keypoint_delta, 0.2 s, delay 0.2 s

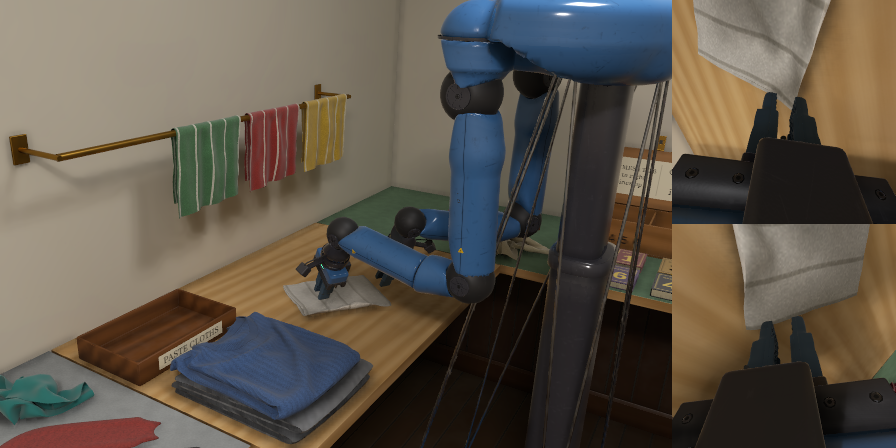R 140 690 1538, -22 87 45, -39 -50 78, 16. L -21 690 1454, -21 87 46, 38 50 -78, 16. Base. Camera 769, 1 33 94, 100 -2 0

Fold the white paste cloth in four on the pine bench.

R508476557500510469485517463 L528476525500509467485517462 B500500500
